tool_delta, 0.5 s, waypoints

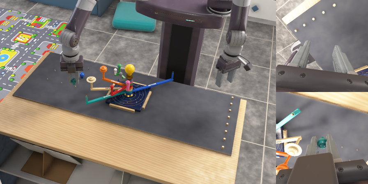R -239 1033 1216, 0 100 1, -100 0 -10, 23. L 418 977 1182, 0 100 0, -86 0 -51, 54. Base. Camera 1156, 3 67 75, 100 -5 0

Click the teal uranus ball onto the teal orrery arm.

R586447489500500500478 L500500500500500500500 B500500500
